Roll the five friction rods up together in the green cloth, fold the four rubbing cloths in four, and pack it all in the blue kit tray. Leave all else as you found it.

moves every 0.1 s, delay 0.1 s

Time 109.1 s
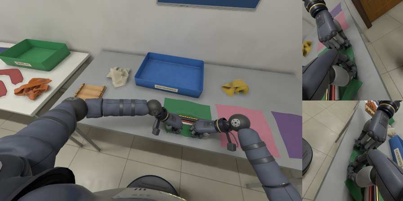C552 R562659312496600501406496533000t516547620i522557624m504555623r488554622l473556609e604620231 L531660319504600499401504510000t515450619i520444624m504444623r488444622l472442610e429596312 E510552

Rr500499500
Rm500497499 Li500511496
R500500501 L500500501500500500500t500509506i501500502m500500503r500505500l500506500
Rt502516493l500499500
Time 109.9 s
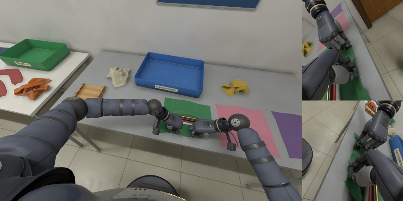C552 R561659312496600501405496533000t516548621i521558625m504554623r488553622l472555609e604620232 L531659319504600499401504510000t515456625i522446626m504448626r487452622l473451609e429596312 E510552

R500501501 L499502500t500504500i499499499m500496500r500493499l500493500
R500500501r500499500 L498497500500499501500t500510499i500495500r500491500l500490501
R500498501m500496498 L497490501500497501500t501505499i499501499m500498499r500496500l500495500
R500496500 L497483501500496500500t501508499i500494499m500495500r500493500l500493500
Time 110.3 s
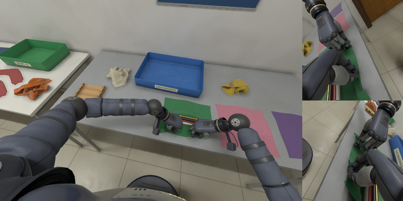C552 R561659312497600500406497533000t516548621i521557625m504554624r488552622l472554609e604620231 L530657319503600499400503507001t515462624i521448626m504445626r487445622l473443609e428595312 E510552

R500494500 L496480501501494500500t500503500i500492501m500497500r500496500l500496500
R500493501 L495481501501491501500t500505500i500489500m500494500r500493500l500493500
R500493502 L495483502500488500500i500495499l500496500
R500495502 L494487503500486500500t500505500i500495499m500495500r500495500l500495500
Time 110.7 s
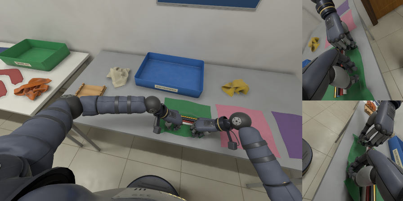C552 R561656313497600501405497532000t516548621i521557625m504554624r488552622l472554609e605619232 L528649320503600501400503494013t515467624i521439626m504439625r487439621l472437609e424593312 E510552

R500496502 L493489503500486500500
R501496501 L493491503500487500500t500505500i500495500m500495500r500495500l500495500
R501496501 L494492504500487500500t500504500i500496500m500496500r500496500l500496500
R501496502 L494493503500486500500t500504500i500496500m500495500r500495500l500496500
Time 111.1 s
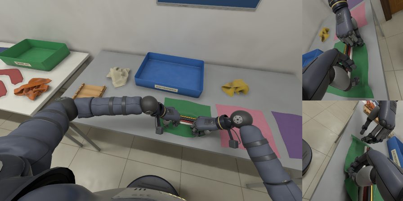C552 R562654313497600501406497533000t516548621i521557625m504554624r488552622l472554609e605619233 L526645321503600501403503474024t515473624i521434625m504434625r487433621l472431609e421595310 E510552

R500496502 L493493504500486500500t500504500i500496500m500496500r500496500l500496500
R500496503 L493494504500487500500t500504500i500496500m500496500r500496500l500496500
R500496503 L493494504500487500500t500504500i500496500m500496500r500496500l500496500
R501496503 L493493504500486500500t500504500i500496500m500496500r500496500l500496500
